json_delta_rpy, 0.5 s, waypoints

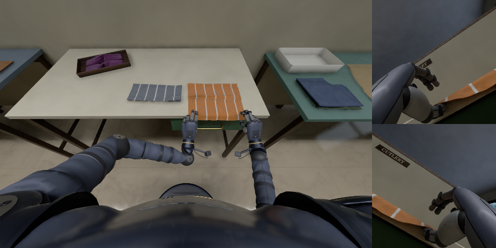R 517 -306 854, 95 16 -26, 26 4 97, 36, tips 15 21 124, 23 72 125, 6 72 125, -10 40 66, -21 39 60. L 518 -45 855, 96 -12 -26, -26 3 -97, 36, tips 15 -21 124, 24 -72 126, 6 -72 125, -10 -40 66, -21 -39 59. Base. Head 0 57. Camera 120 0 1403, 54 0 -84, 0 -100 0

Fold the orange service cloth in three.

{"right": {"position": {"x": 5.8, "y": -0.5, "z": -0.4}, "grip": 0.35, "thumb": {"thumb_x": 0.0, "thumb_y": 3.0, "thumb_z": 0.0}, "middle": {"middle_x": 0.0, "middle_y": -0.9, "middle_z": 0.0}, "ring": {"ring_x": -0.1, "ring_y": 0.0, "ring_z": -0.1}, "little": {"little_x": 0.4, "little_y": 0.2, "little_z": 0.0}}, "left": {"position": {"x": 5.0, "y": -0.1, "z": 0.1}, "grip": 0.34, "thumb": {"thumb_x": 0.0, "thumb_y": -2.2, "thumb_z": 0.0}, "index": {"index_x": 0.0, "index_y": 2.4, "index_z": 0.0}, "middle": {"middle_x": 0.0, "middle_y": 2.3, "middle_z": 0.0}, "ring": {"ring_x": 0.0, "ring_y": 0.3, "ring_z": -0.1}, "little": {"little_x": 0.3, "little_y": -0.2, "little_z": -0.2}}, "base": {"forward": 0.2, "left": 0.0, "turn_left": 0.0}}
